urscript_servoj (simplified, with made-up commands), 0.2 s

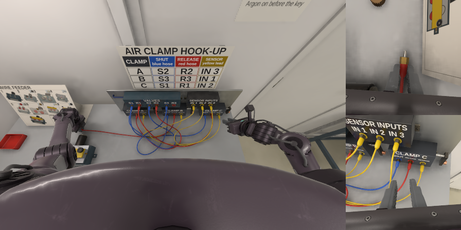R joints -39 37 25 132 -50 -32 57, 400 -293 223, 63 19 -76, 28 -96 -1, 22. L joints 23 33 14 35 -12 -61 69, 439 652 16, -6 31 -95, 99 -7 -9, 13. Torso joints 934. Base. Head 0 60. Camera 120 0 778, 50 0 -87, 0 -100 0
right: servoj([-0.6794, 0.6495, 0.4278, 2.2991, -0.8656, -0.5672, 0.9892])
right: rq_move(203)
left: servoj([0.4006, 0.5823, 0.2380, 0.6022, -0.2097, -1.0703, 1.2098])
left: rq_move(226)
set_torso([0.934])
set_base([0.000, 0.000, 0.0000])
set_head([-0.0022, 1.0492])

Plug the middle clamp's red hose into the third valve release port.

right: servoj([-0.6805, 0.6491, 0.4286, 2.3000, -0.8657, -0.5670, 0.9893])
left: servoj([0.3807, 0.5809, 0.2529, 0.6390, -0.2197, -1.0911, 1.2154])
left: rq_move(255)
set_base([0.000, 0.000, 0.0003])
set_head([-0.0043, 1.0463])
